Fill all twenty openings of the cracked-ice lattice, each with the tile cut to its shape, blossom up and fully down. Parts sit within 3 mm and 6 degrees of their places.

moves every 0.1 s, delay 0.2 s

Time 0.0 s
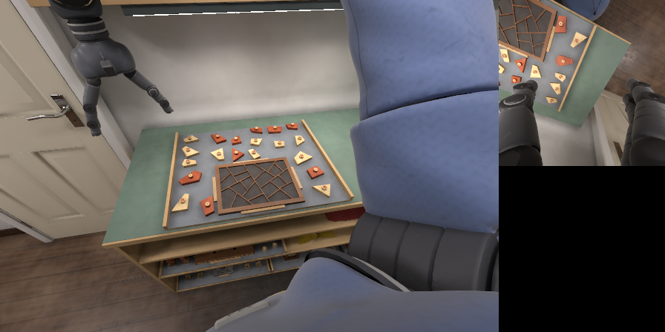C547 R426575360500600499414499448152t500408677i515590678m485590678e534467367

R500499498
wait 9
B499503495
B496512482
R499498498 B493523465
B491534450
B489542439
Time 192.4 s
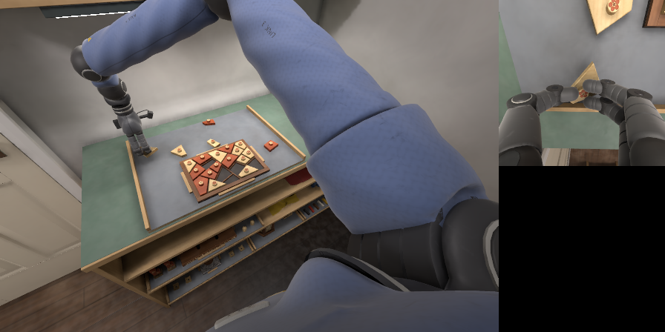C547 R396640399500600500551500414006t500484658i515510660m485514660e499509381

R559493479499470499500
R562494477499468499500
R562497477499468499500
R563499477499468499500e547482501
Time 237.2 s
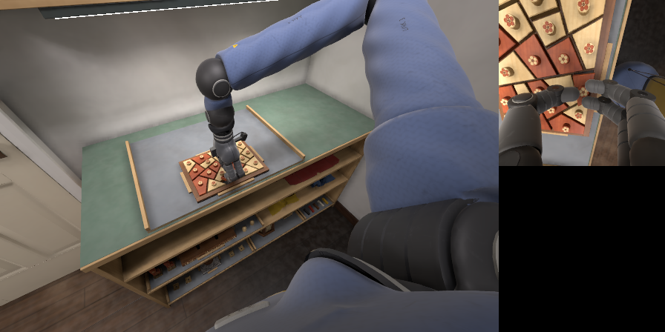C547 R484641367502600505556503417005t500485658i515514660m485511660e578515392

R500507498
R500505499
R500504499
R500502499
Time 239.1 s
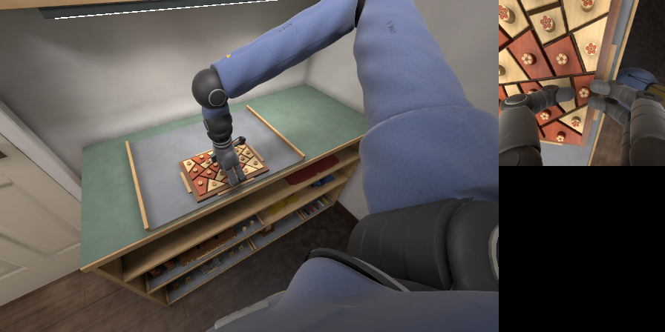C547 R485645367504600507560503420027t500475658i515524660m485526660e573517393

R500481499497500502500e517492494
R500484498495500503500e524499495
R500490499495500503500
R499496499496500502500
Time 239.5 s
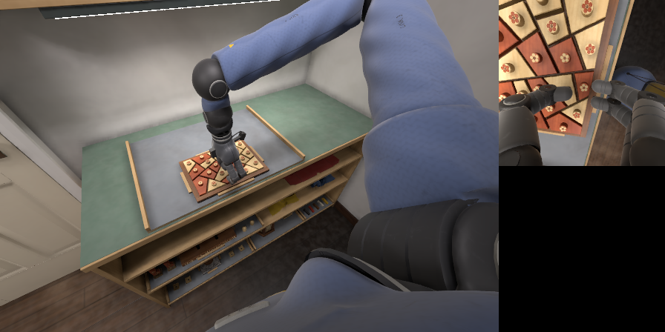C547 R485639367502600504560502420029t500473659i515525660m485525660e579514392

hold
hold
hold
hold
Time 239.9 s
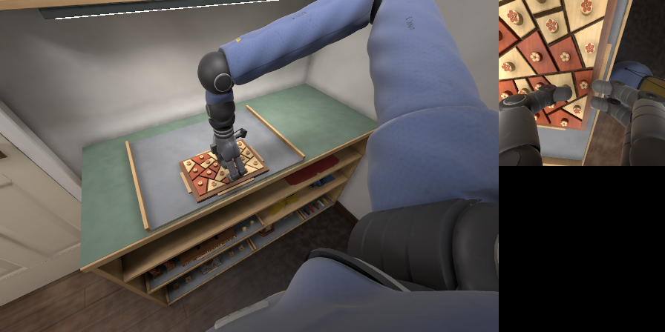C547 R484638367500600501560500420029t500473659i515525660m485525660e581515391

hold
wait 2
R498492501499496500500t500492500i500508500m500508500
R497485504499491500500t500488506i500517511m500516511
R495472509500484500500t500482515i500523518m500523518
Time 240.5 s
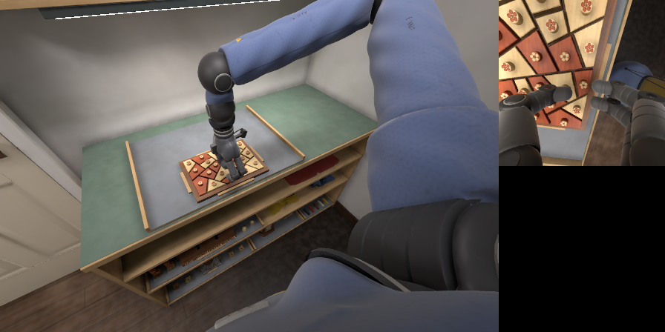C547 R484638367500600500560500420029t500473659i515525660m485525660e582514391

R492461512500476500500t500473517i500521514m500521514e505479491
R489452516500470500500t500470512i500521507m500521507e504473489
R489449519500466500500t500469505i500528503m500528503e502473488
R488449521500464500500t500473501i500527502m500527502e501476489
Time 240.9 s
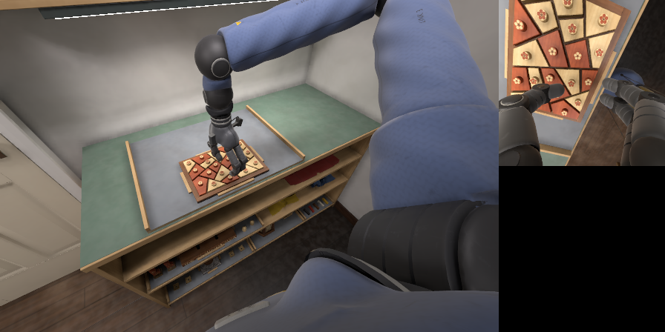C547 R482626371500600500580500440078t500449674i515549676m485549676e583506387

R488452521500463500500t500476500i500529501m500529501e498476489
R489456520501463499500t500485500
R488459520501463499500i500512499m500512499e493475489
R488464519500465500500t500496499e491468484
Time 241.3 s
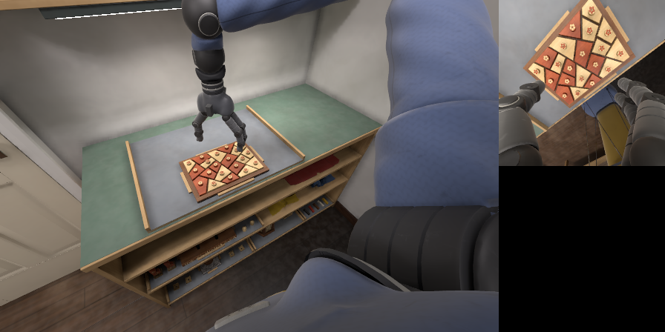C547 R477605381500600499599500488146t500414677i515583679m485583679e583495383

R489470518500467500500e491470485
R492478514501473500500e492481491
R494487510501480500500e494492497
R497494506501488500500
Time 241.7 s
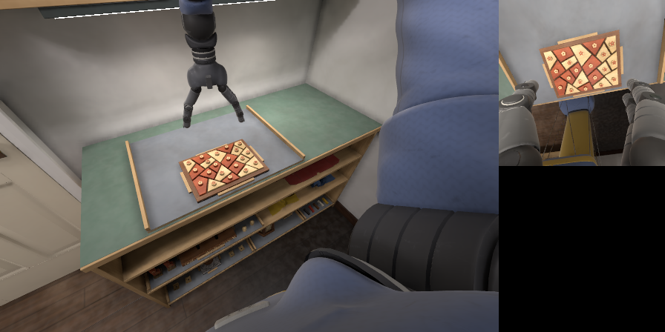C547 R473592389500600499593500537152t500409677i515590678m485590678e579483377

R498497502500494500500
R499498500500498500500
hold
hold
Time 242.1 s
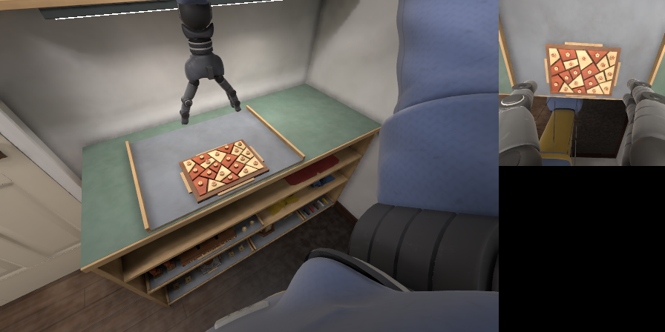C547 R471590392500600499586501551152t500408676i515590678m485590678e578482376

hold
hold
hold
hold
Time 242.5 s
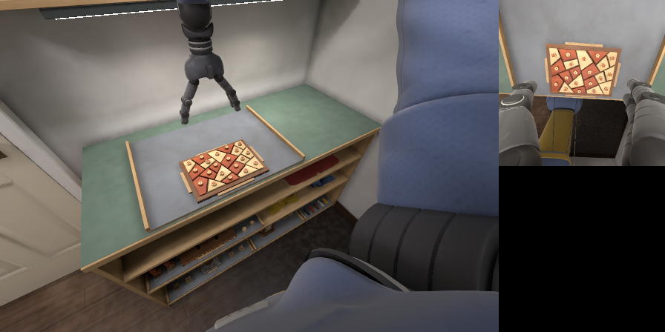C547 R471590392500600499586500551152t500408676i515590678m485590678e578482377

hold
hold
hold
hold
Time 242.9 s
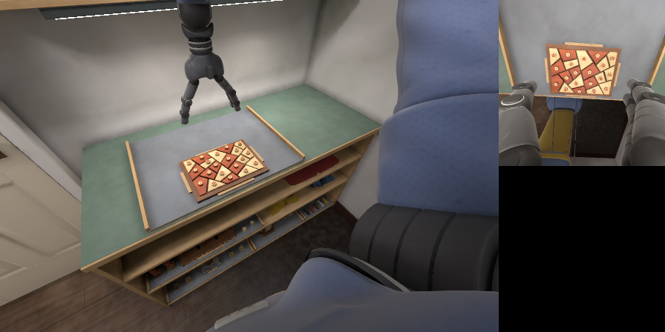C547 R471590392500600499586500551152t500408676i515590678m485590678e578482377

done
